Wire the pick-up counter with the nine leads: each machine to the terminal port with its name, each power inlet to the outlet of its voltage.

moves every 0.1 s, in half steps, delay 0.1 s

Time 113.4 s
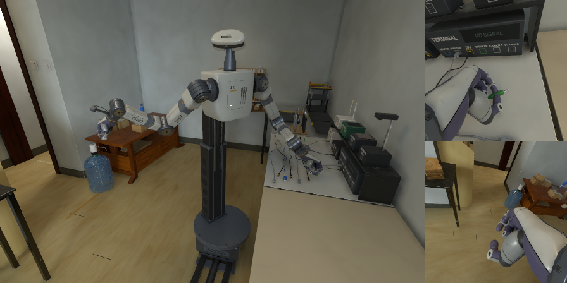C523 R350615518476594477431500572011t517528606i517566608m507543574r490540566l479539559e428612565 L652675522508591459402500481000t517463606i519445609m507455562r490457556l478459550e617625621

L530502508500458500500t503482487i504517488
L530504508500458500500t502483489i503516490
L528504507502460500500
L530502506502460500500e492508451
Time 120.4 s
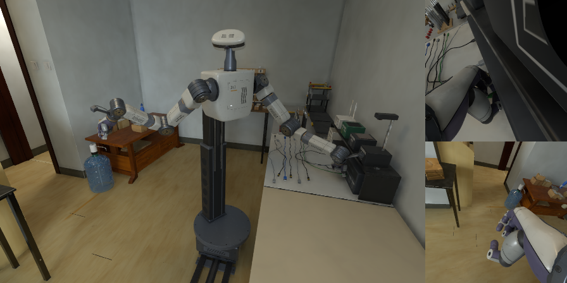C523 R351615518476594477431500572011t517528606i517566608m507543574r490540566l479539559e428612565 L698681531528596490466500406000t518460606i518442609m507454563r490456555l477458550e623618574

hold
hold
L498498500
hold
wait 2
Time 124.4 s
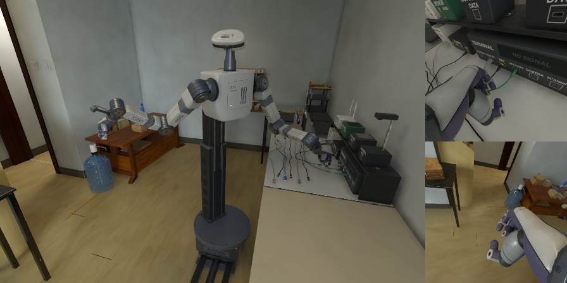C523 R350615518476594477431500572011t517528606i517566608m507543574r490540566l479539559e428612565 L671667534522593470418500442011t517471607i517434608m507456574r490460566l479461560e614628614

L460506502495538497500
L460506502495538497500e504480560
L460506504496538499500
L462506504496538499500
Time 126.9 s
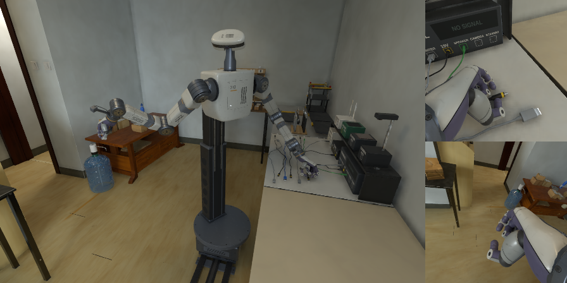C523 R350615518476594477431500572011t517528606i517566608m507543574r490540566l479539559e428611565 L646685529488588454403500526011t517471607i517434608m507456574r490460566l479461560e617618637

L500514500
L500510500
L500506500
hold
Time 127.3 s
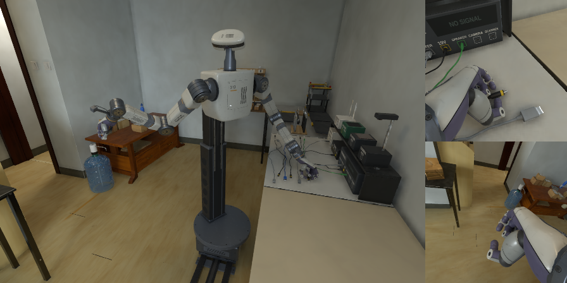C523 R350615518476594477431500572011t517528606i517566608m507543574r490540566l479539559e428611565 L646688529488588454403500526011t517471607i517434608m507456574r490460566l479461560e616619636

Lt500501500
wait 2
L500502500
Lt500496501i500505500
hold
Lt500496500i501505500
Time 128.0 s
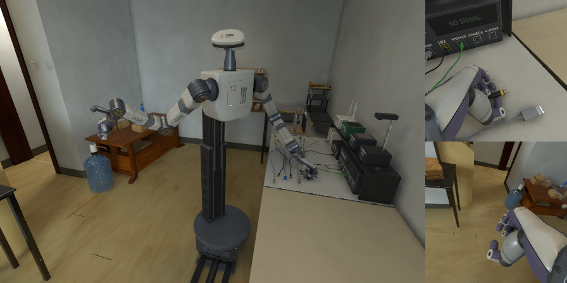C523 R350615518476594477431500572011t517528606i517566608m507543574r490540566l479539559e428612565 L646688529488588454403500526007t518469607i518438608m507456574r490460566l479461560e616619636

Lt500497500i501505500
Li501505500
Lt499498500i500505500
Lt499500500i500501500
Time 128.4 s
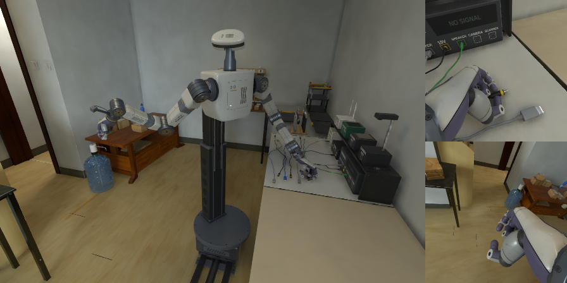C523 R350615518476594477431500572011t517528606i517566608m507543574r490540566l479539559e428612565 L646688529488588454403500526002t518467607i519443608m507456574r490460566l479461560e616619636

Lt501489494i502511493m500500499r500500499l500500498
Lt503477484i505521483m500500497r500500497l501500497
Lt504474481i506524480
Lt503478485i505521484m500500497r500500497l501499497
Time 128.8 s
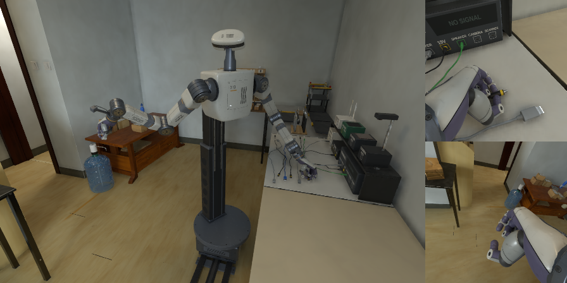C523 R350615518476594477431500572011t517528606i517566608m507543574r490540566l479539559e428612565 L646688529488588454403500526000t519464605i519444607m507456572r490460564l479461557e616619636

L500498500t502481489i504519487m500500497r500500497
L500494500t501485492i503516490m500500497l501500498
L500484500t501486493i503515491m500500497r500500497l500500498e513490502
L500474500t501486492m500500497l500500498
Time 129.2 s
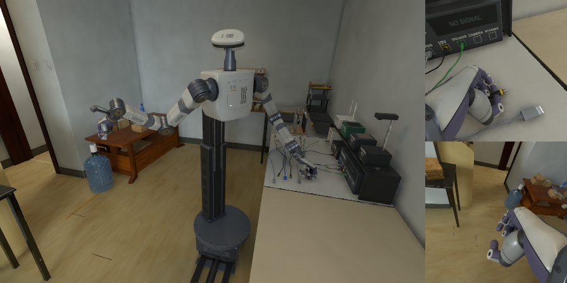C523 R350615518476594477431500572011t517528606i517566608m507543574r490540566l479539559e428612565 L646687529488588454403500526000t518464606i519444608m507456568r490460561l479461555e616619636

L502466500
L502466500m500500497r500499497l500499498
L500478498500500502500
L500492500
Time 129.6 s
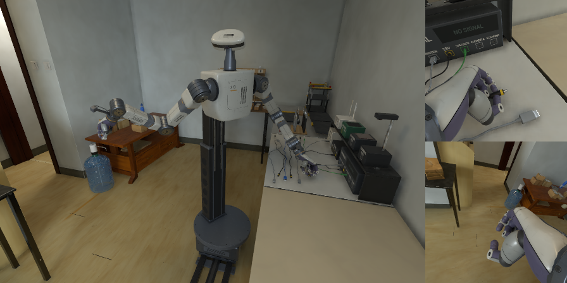C523 R350615518476594477431500572011t517528606i517566608m507543574r490540566l479539559e428611565 L646681529488588454403500526000t518464606i519444608m507456565r491459558l479460553e619616637

Lm500499498r499499499l500499499
hold
hold
L506488499502492500500r500499499
L512472500502484500500
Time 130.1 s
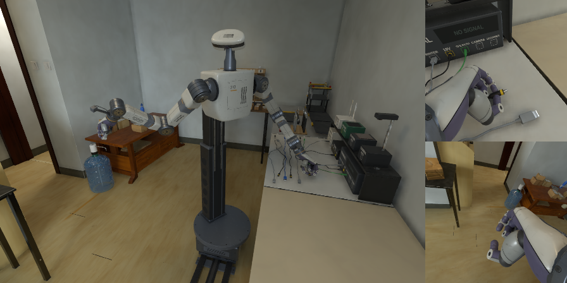C523 R350615518476594477431500572011t517528606i517566608m507543574r490540566l479539559e428611565 L646680529487588455403500526000t518464606i519444608m507455563r490458557l478459551e619616638

L520452500502474500500
L529440500502466500500
L534434505504462499500t502484491i504517489r500499500e500512482
L536436515504460499500t502481488i504520486e505508483
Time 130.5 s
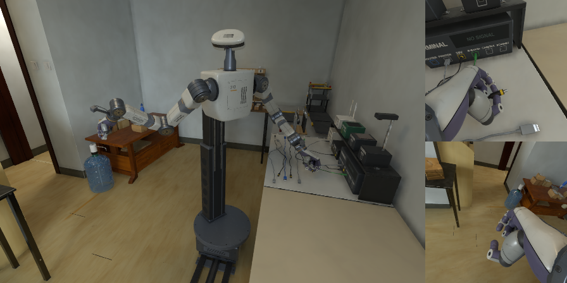C523 R350615518476594477431500572011t517528606i517566608m507543574r490540566l479539559e428612565 L651670530497589454400499506000t518464606i519444608m507455563r490458556l478459551e618618635

L540440537504460499500t503478485i505522483
L542446555504462499500t503475482i506524480
L546448566504462501500t504473479i507526477
L547450570504460501500t504470476i507528474
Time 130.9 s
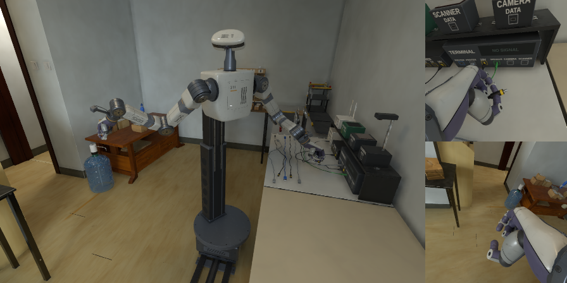C523 R350615518476594477431500572011t517528606i517566608m507543574r490540566l479539559e428612565 L660658538509590458402500479000t518464606i519444608m507455563r490457556l478459551e619617636

L547452568504460501500e509486514
L545456570504460501500e509484514
L545468579504462501500i508529473e502484522
L543482589504462501500e496484529
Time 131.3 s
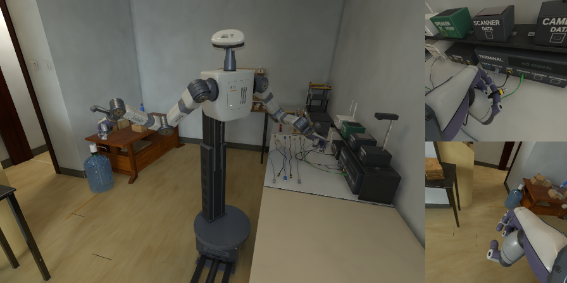C523 R350615518476594477431500572011t517528606i517566608m507543574r490540566l479539559e428612565 L670648553519591464412500452000t518462606i518443608m507455563r490457556l478459551e620614640

L542492597504462501500t504475480i507528476e491484535
L543496601504460501500e486486533
L543500601502460502500t503478484i506525480m500499498r499499498l500499499e484488532
L543502601502460502500t502482488i505522484l500499498e485490528
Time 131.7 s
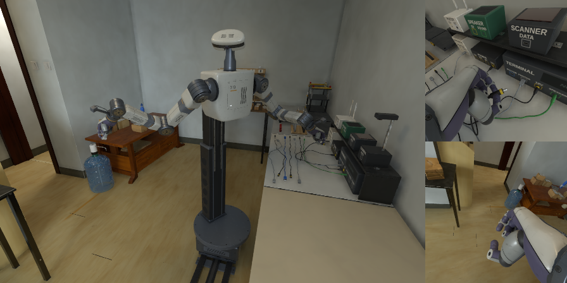C523 R350615518476594477431500572011t517528606i517566608m507543574r490540566l479539559e428612565 L679647573527592472428500430000t518463606i518443608m507455563r490457556l478459551e618611647

L541502602503462504500t501486491i504519487e486492523
L541504602503464504500t501488492i503517489e486492521
L539516600502466502500m500500501r500500501l500500501e484494520
L539528598502470502500t502486492i503515489e481496518
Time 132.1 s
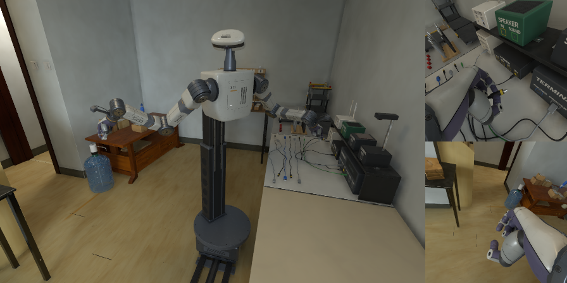C523 R350615518476594477431500572011t517528606i517566608m507543574r490540566l479539559e428612565 L687648594531593481449499414000t518465606i519444608m507454561r489456554l478458549e614609652

L534538595502474502500t502484490i503516488e480500514
L534542595502476502500t502484491m500501501e482500512
L535548591502478502500t502482489i504518487e487502507
L539554580500480502500t502484491i504516489e496504499
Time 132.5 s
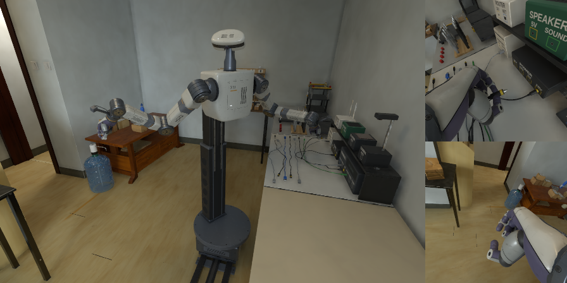C523 R350615518476594477431500572011t517528606i517566608m507543574r490540566l479539559e428612565 L694654612533594487464500407000t518465606i519445608m507454562r490456555l477457550e611609654

L545566562500486500500t502481488i504519486e508508488
L554576542t503478486i505521483e518510476
L557580529t504475483i506524480l501501500
L559576519t504472480i506526477
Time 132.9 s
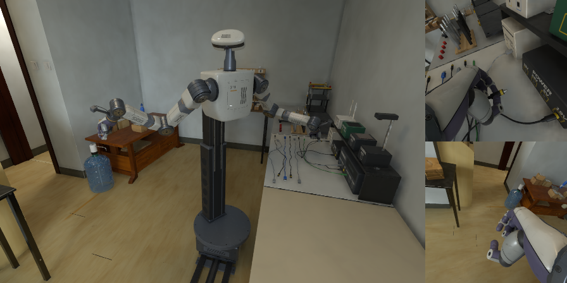C523 R350615518476594477431500572011t517528606i517566608m507543574r490540566l479539559e428612565 L704670626533594491474500404000t518465606i519445608m507455562r490456556l477458550e614611650

L558562506t505470477i508528474
L558546494
L552526487i508528473
L544512487t504472477
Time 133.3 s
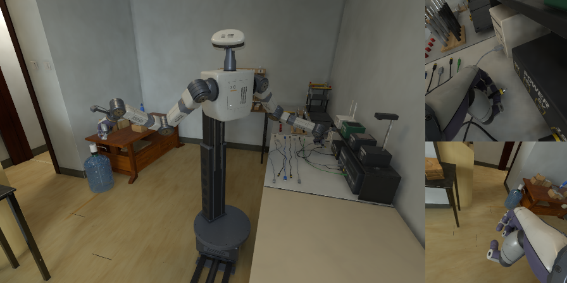C523 R350615518476594477431500572011t517528606i517566608m507543574r490540566l479539559e428612565 L715681628533594491474500404000t519463606i519444608m507455562r490456556l478458551e619614642

L531504490
L519500492t503475481i507527476
Lt502479485i506525480m500499498r500499498l500499499
Lt501483488i505522484
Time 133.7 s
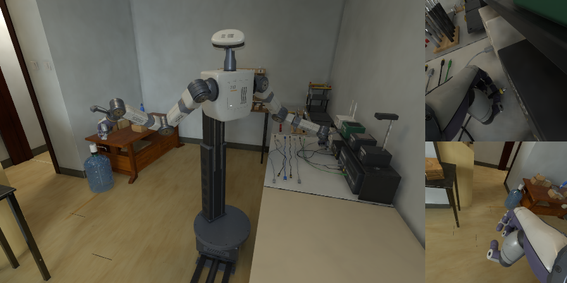C523 R350615518476594477431500572011t517528606i517566608m507543574r490540566l479539559e428612565 L722683626533594491473500404000t519463606i518443608m507455562r490456556l478458550e624614635

L500500500t501486492i504518488l500499499
Lt501487493i504516489
Lm500500501r500500501l501500501
L502500500500502502500
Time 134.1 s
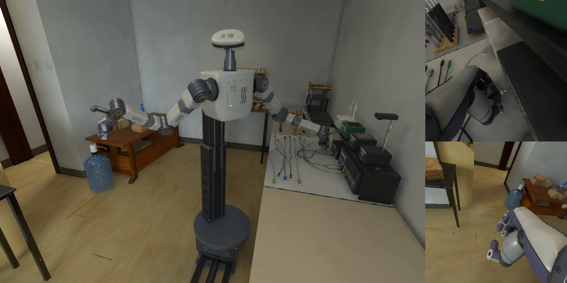C523 R350615518476594477431500572011t517528606i517566608m507543574r490540566l479539559e428612565 L722683626533594491473500404000t519464606i519444608m507454560r490456554l477457549e625614635

L504502499504506507500
L506502499504508511500
L506502499505508513500
L508500498502506510500
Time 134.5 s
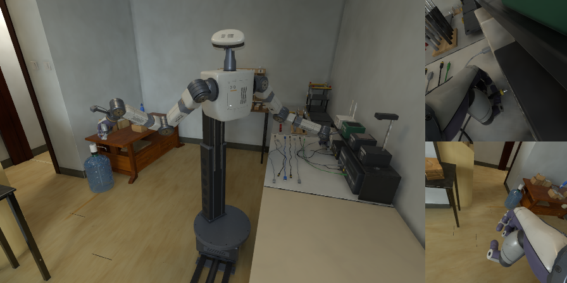C523 R350615518476594477431500572011t517528606i517566608m507543574r490540566l479539559e428612565 L722683626528596491469500405000t519465606i519445608m507454561r490456555l478457550e627613633

L508500498501504506500
L509500496t501486492m500501501r500501500l500501500
L509500496
L508500498
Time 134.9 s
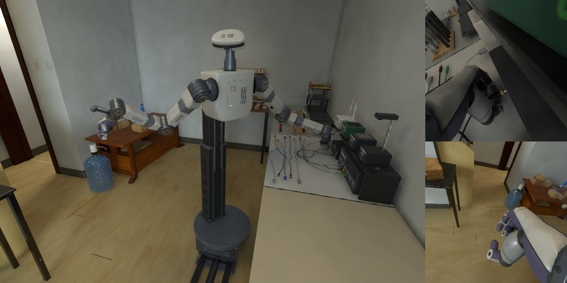C523 R350615518476594477431500572011t517528606i517566608m507543574r490540566l479539559e428612565 L724683625524597492467500406000t518465606i519445608m507455562r490457556l478458550e629612631

Lt502484491i504517488
Lt503481488i505519485
Lt503478486i505522483
Lt503475483i506524479
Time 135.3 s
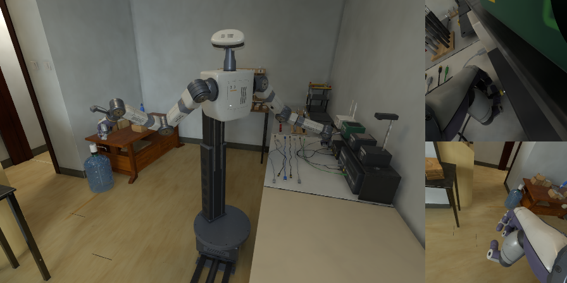C523 R350615518476594477431500572011t517528606i517566608m507543574r490540566l479539559e428612565 L724683625524597492467500406000t518465606i519445608m507455562r490457555l478458550e629612631

Lt504471478i507527474
L507500496t505470477i508528473
L511500496t505469476i508529472
L513500493
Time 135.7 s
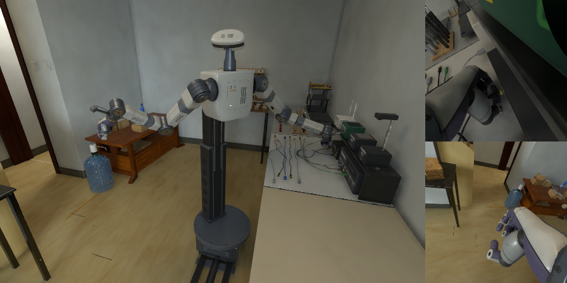C523 R350615518476594477431500572011t517528606i517566608m507543574r490540566l479539559e428612565 L725683625524597492467500406000t517463606i519444608m507455562r490457555l478458550e630612630

L515498493
L517500494
L517500494
L517500492t507472477i509531470
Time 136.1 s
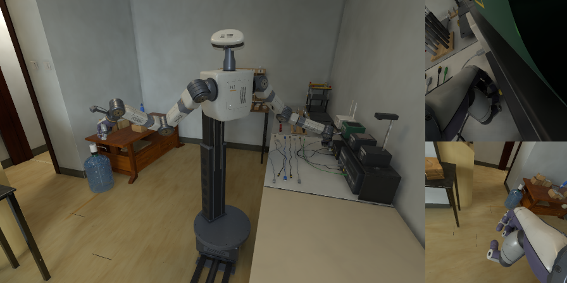C523 R350615518476594477431500572011t517528606i517566608m507543574r490540566l479539559e428612565 L725683625524597492467500405000t516462606i518442608m507455562r490457555l478458550e630612629

hold
hold
hold
L512498498
L514496497
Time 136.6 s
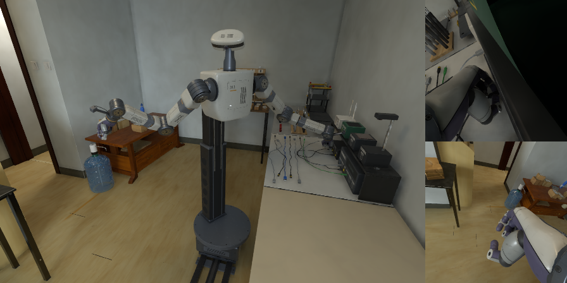C523 R350615518476594477431500572011t517528606i517566608m507543574r490540566l479539559e428612565 L726683624524597492467500405000t516462605i518442608m507455562r490457555l478458550e631612628

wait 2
L510498498
L506498499
L500498500
L496498503
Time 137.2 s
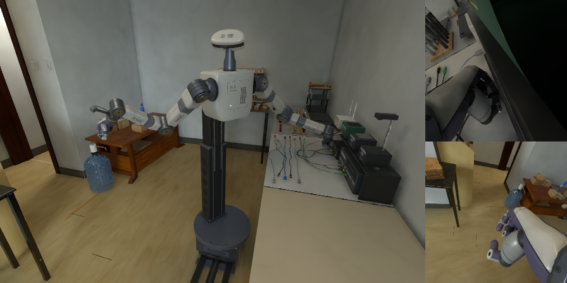C523 R350615518476594477431500572011t517528606i517566608m507543574r490540566l479539559e428612565 L726683624524597492467500406000t516462605i518442608m507455562r490457555l478458550e631612628

hold
Lt506474480i508530473
Lt505477483i507528477
Lt505476482i507529476
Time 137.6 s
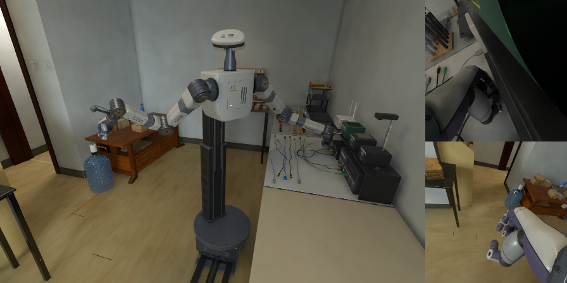C523 R350615518476594477431500572011t517528606i517566608m507543574r490540566l479539559e428612565 L726683624524597492467500406000t518462606i518442608m507455562r490457555l478458550e630612629

Lt505473479i508530473
Lt503485491i504518489
Lt499500500i500501500
Lt500502500i500498500
Lt500504499i500495499
Lt500508500i499491499m500501503r500501502l500501501
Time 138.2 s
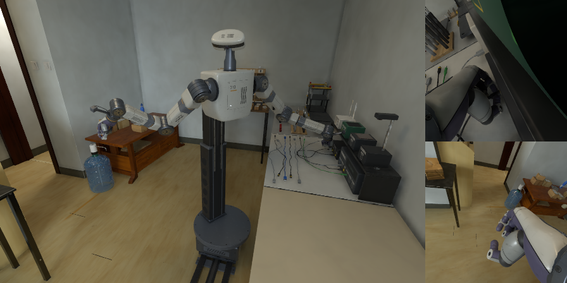C523 R350615518476594477431500572011t517528606i517566608m507543574r490540566l479539559e428612565 L726683624524597492467500406001t518464607i518442609m507455562r490457555l478458550e630612629

Lt500509501m500502507r500502506l500501503
Lt500505500i499496500m500501509r500501504l501502506
Lt500501500r500503504l501500504
Li500501500m499499505r500501505l501500502
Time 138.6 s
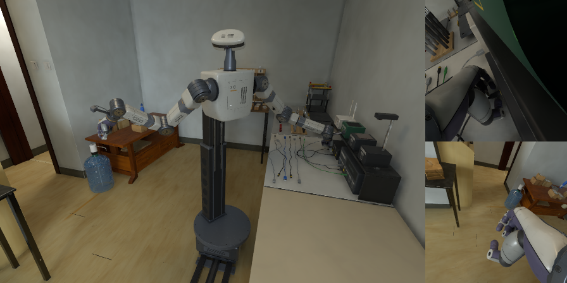C523 R350615518476594477431500572011t517528606i517566608m507543574r490540566l479539559e428612565 L726683624524597492467500406012t518473607i517433608m507457569r490459560l478460554e630612629

Ll500500502
Lr500499503
Lm500500501r500500502
L498496500l500500502
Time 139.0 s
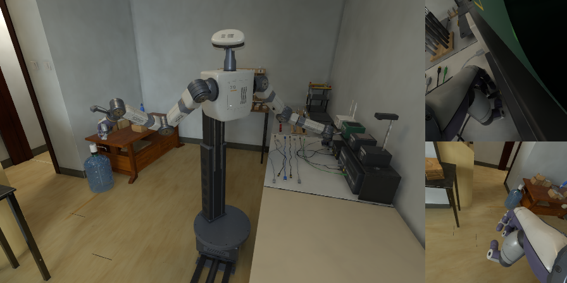C523 R350615518476594477431500572011t517528606i517566608m507543574r490540566l479539559e428612565 L726683624524597492467500406012t518472606i517434608m506456574r490460565l478460557e630612629

L496490501r500500501
L490480502l501500501
L481468506l501501501e488490539
L466458511e478486560
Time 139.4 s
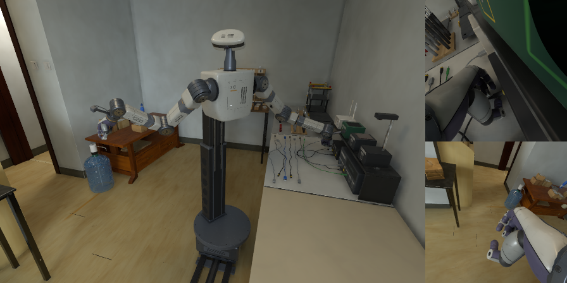C523 R350615518476594477431500572011t517528606i517566608m507543574r490540566l479539559e428612565 L724679625524597492467500406012t518472606i517434608m506456574r490460566l479460559e628611634

L448450517
L442452518
L446462517
L464478512
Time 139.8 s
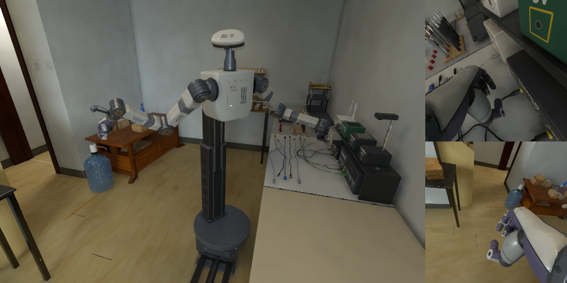C523 R350615518476594477431500572011t517528606i517566608m507543574r490540566l479539559e428612565 L714670628524597492467500406012t518472606i517434608m506456574r490460566l479461559e623609645

L482492504
hold
hold
hold
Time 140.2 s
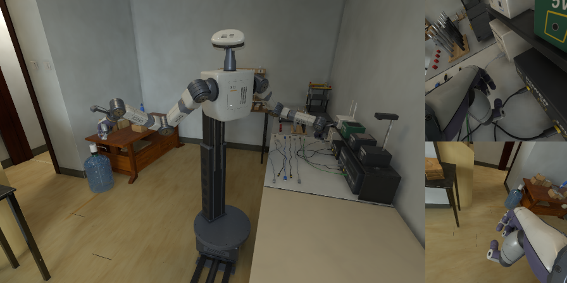C523 R350615518476594477431500572011t517528606i517566608m507543574r490540566l479539559e428612565 L711669628524597492467500406012t518472606i517434608m506456574r490460566l479461559e619608649

hold
Lt500502504i499496506
Lt500513514i497484515
Lt500527517i497470516
Lt499535511i499467508
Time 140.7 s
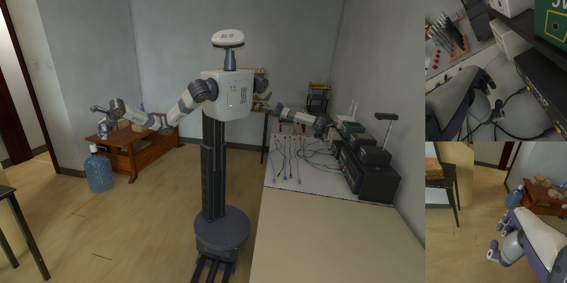C523 R350615518476594477431500572011t517528606i517566608m507543574r490540566l479539559e428612565 L711669629524597492467500406019t518476612i516428616m506456574r490460566l479461559e619608649

Lt499527503i501479501
Lt497514499i501491498
Lt498505499
hold
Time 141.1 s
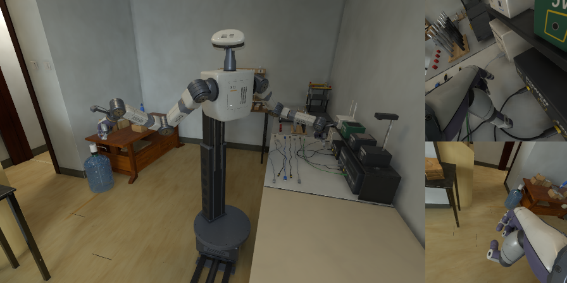C523 R350615518476594477431500572011t517528606i517566608m507543574r490540566l479539559e428612565 L711669629524597492467500406070t516512623i515396624m506456574r490460566l479461559e619608649

Li500497499
L498500502t500495501i500506500
L496500509500494498500t500488501i500512500
L491502516500486498500t500487501i500513500
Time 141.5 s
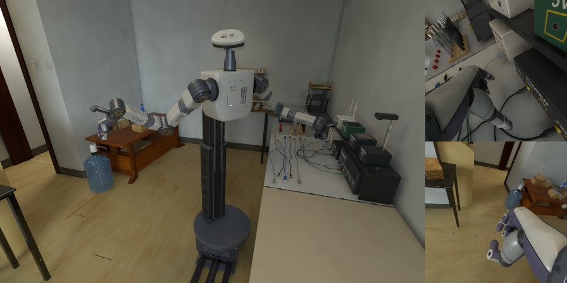C523 R350615518476594477431500572011t517528606i517566608m507543574r490540566l479539559e428612565 L711669629524597492467500405065t515509624i515402625m506456574r490460566l479461559e619608649

L485502528499474496500t500487500i500512500
L479502537499466494500t500488500i500513500
L476504542499464494500t500487500i500513500
L476504542499464494500t500488500i500512500e490508500
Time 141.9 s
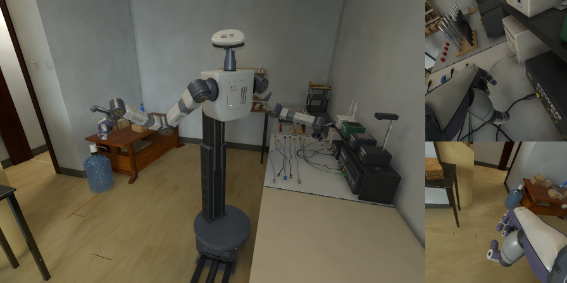C523 R350615518476594477431500572011t517528606i517566608m507543574r490540566l479539559e428612565 L708669634528596495483500401043t515494624i515417625m506456574r490460566l479461559e617610649

L478502543501462494500t500489500i500511500
L478502543501462494500t500491500i500504500
L476504542501462494500t500491500i500504500
L476504542501462494500t501488498i502515497m500500499r500500499l500500499
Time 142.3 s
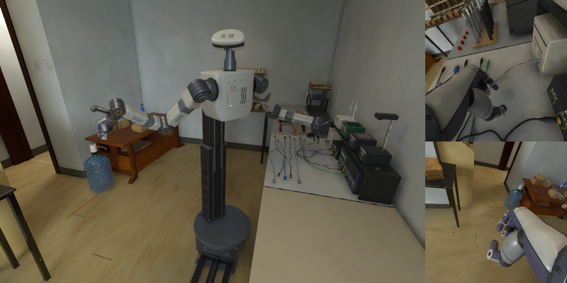C523 R350615518476594477431500572011t517528606i517566608m507543574r490540566l479539559e428612565 L703670643532595503509500400022t515481624i515430625m506456574r490460566l479461559e615612649

L476504542503462495500t500498500i500503500m500500501r499500500l500500501
L478504543503462495500t501486496i502514496m500500499r500500499l500500499
L478504543503462493500t500502501i499494501m500500501r500500501l500500501
L478502541503462493500e503504493
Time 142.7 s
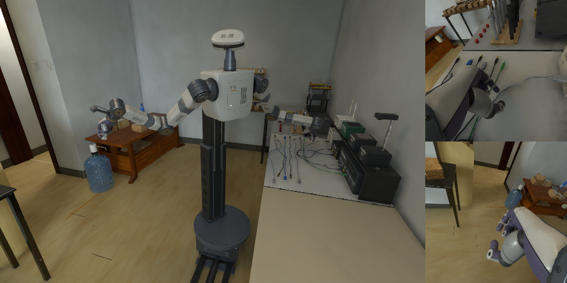C523 R350615518476594477431500572011t517528606i517566608m507543574r490540566l479539559e428612565 L699670652534593513535500406009t515471623i516438624m506456574r490460566l479461559e613614647

L477504539503462495500t499507502e505502493
L480502541503462495500e507502493
L478504541505462495500r500500499e506502491
L478502543505462495500
